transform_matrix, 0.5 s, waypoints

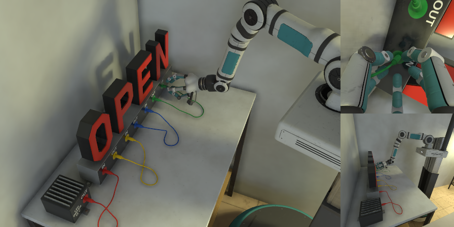R 754 -29 54, 89 31 -34, 45 -47 76, 38, tips 0 -25 147, 24 -8 147, 17 24 148, -15 21 147, -24 -8 146. Base. Camera -34 977 1117, 44 -56 -70, -78 -62 0
matrix: -0.073 0.453 0.888 0.754 0.828 -0.469 0.307 -0.029 0.556 0.758 -0.341 0.054; gripper: 0.038; thumb: 0.000 -0.025 0.147; index: 0.024 -0.008 0.147; middle: 0.017 0.024 0.148; ring: -0.015 0.021 0.147; little: -0.024 -0.008 0.146
base: 0.000 0.000 0.000

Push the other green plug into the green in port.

matrix: -0.008 0.551 0.834 0.698 0.849 -0.438 0.297 -0.045 0.529 0.710 -0.464 0.116; gripper: 0.036; thumb: 0.000 -0.025 0.146; middle: 0.015 0.021 0.147
